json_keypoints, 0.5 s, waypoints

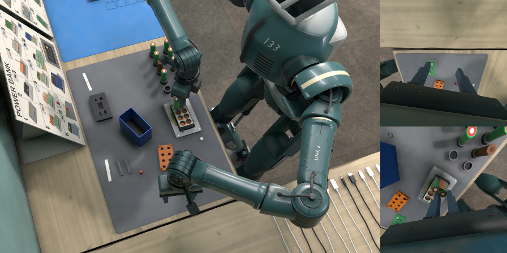R 320 -27 80, -1 0 -100, -71 -71 1, 17. L 457 296 137, 0 1 -100, 98 -22 0, 62. Base. Camera 662 723 1432, -21 -42 -88, -93 35 6
{"right": {"points": [320.4, -26.3, 200.2, 332.8, -13.7, 80.1, 306.7, -39.8, 80.4]}, "left": {"points": [457.3, 295.5, 257.3, 496.9, 287.1, 137.1, 417.1, 305.2, 137.4]}, "base": [0.0, 0.0, 0.000]}

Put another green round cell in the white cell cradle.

{"right": {"points": [320.3, -26.3, 199.2, 338.0, -8.3, 79.1, 301.4, -45.0, 79.3]}}
